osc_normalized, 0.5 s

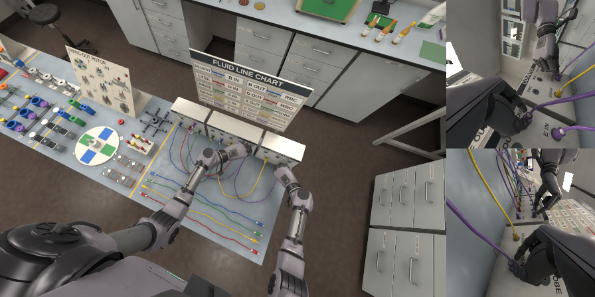R 545 -156 68, 75 1 -66, 18 96 23, 2, tips 13 34 124, 21 58 125, 5 45 63, -12 44 56, -28 40 51. L 545 38 130, 75 -27 -61, -22 77 -61, 3, tips 13 -33 124, 21 -57 126, 5 -45 63, -12 -43 56, -28 -40 51. Base. Camera 211 23 926, 33 15 -93, 42 -91 0

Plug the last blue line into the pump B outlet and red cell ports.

[-0.378, -0.044, 0.426, 0.000, 0.000, 0.000, 0.78, 0.011, -0.039, 0.001, 0.001, 0.037, 0.000, 0.000, -0.011, 0.058, 0.001, -0.012, 0.043, 0.000, -0.012, 0.043, -0.373, 0.062, 0.161, 0.000, 0.000, 0.000, 0.77, 0.006, 0.040, 0.001, 0.007, -0.044, 0.000, 0.000, 0.013, 0.062, -0.001, 0.017, 0.046, -0.001, 0.016, 0.041, -0.002, 0.000, 0.000]
